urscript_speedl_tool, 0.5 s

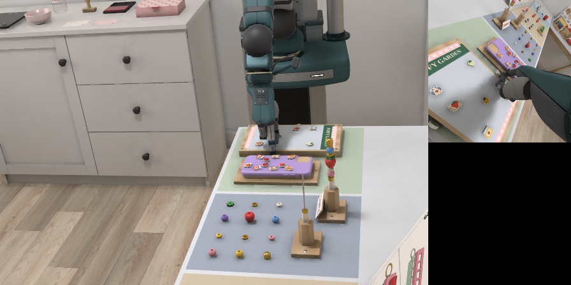R 49 707 1340, 5 97 25, -18 26 -95, 0, tips 33 78 94, 29 110 122, 6 40 64. Camera 733, -6 46 88, 99 12 0

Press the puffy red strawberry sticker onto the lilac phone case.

speedl(in_tool([0.077, 0.006, -0.001, 0.00, -0.04, -0.14]), a=5)
rq_move(255)
set_thumb([0.000, 0.000, 0.000])
set_index([-0.001, 0.000, -0.002])
set_middle([0.000, 0.000, 0.000])
